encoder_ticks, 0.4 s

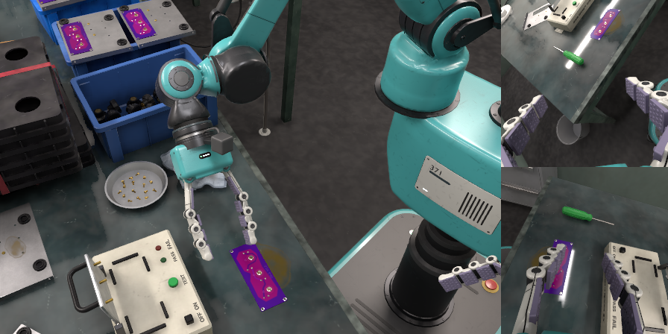R joints 22 39 148 50 90 87, 563 -183 904, 28 71 -65, 94 -34 4, 60. L joints 17 17 159 46 73 87, 457 124 934, 48 -58 -66, -86 -45 -24, 116. Torso joints 124. Camera 861 157 1568, -48 -47 -74, -71 71 1
2299,2486,3731,2615,3073,3036,60,2241,2237,3860,2574,2879,3038,116,124

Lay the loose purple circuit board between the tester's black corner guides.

2294,2569,3886,2617,3091,3055,60,2241,2237,3861,2574,2879,3038,116,124
